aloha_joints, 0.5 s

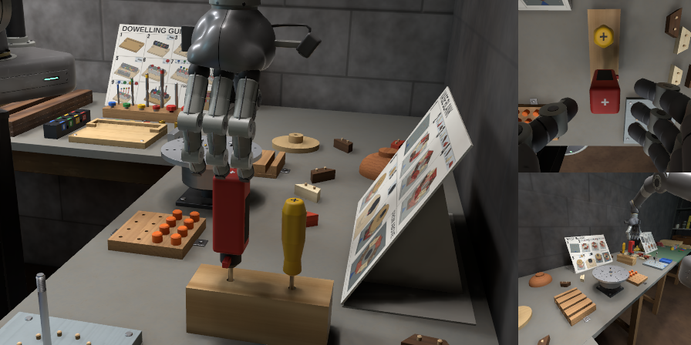R joints -8 56 -31 52 -2 93 23, 777 -66 255, 0 0 -100, 38 -93 0, 64, tips 0 -45 176, 30 43 178, 0 42 178, -30 42 178. Torso joints 785. Camera 1241 -630 478, -57 76 -33, 80 61 3
[-0.146, 0.973, -0.550, 0.910, -0.030, 1.628, 0.408, 0.42, 0.000, -0.045, 0.176, 0.030, 0.043, 0.178, 0.000, 0.042, 0.178, -0.030, 0.042, 0.178, 0.785]

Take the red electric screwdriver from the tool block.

[-0.147, 0.982, -0.531, 0.947, -0.010, 1.565, 0.382, 0.42, 0.000, -0.044, 0.176, 0.030, 0.043, 0.178, 0.000, 0.042, 0.178, -0.030, 0.042, 0.178, 0.785]
